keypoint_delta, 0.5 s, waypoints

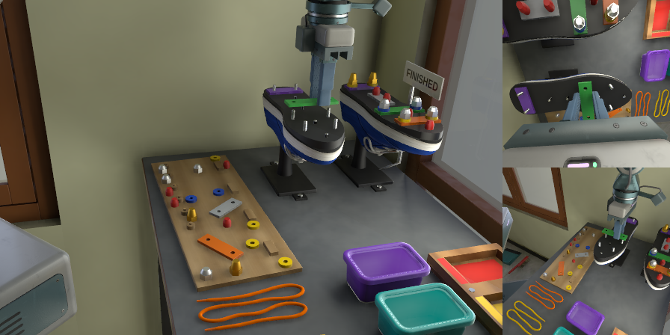R 124 261 808, 0 100 0, 26 0 -97, 23. Base. Camera 1229, 1 44 90, 100 -3 0

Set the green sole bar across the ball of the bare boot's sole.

R500514500506500479494500523 B500500499
